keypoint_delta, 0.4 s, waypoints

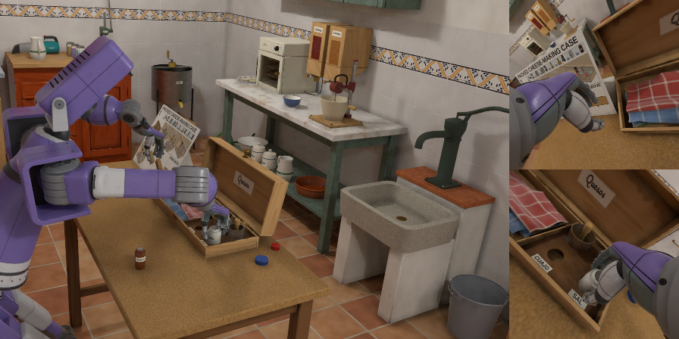R -73 825 1550, 0 100 0, 70 0 72, 53, tips 15 13 124, 23 80 125, 6 81 125, -10 41 63. L -340 704 1927, 0 100 0, -60 0 -80, 36, tips 15 -21 124, 21 -72 126, 4 -72 126, -12 -73 121. Base. Camera 877, 3 35 93, 100 -8 0

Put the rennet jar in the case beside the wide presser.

R496460497504500503498500497t500500500i500500500m501500500r500500503 L500500500503501504497501497t500500500i500500500r500501500 B500500500
